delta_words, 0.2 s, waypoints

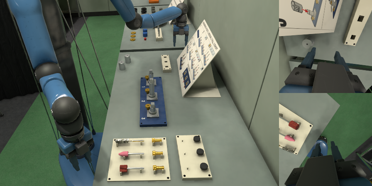R -224 617 499, 0 100 0, -72 0 -69, 36. L 237 620 1436, 0 100 0, -100 0 5, 64. Base. Camera 707, -3 57 82, 100 5 0

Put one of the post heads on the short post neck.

R right 1 cw 1 L right 46 near 5 ccw 3 B500500500
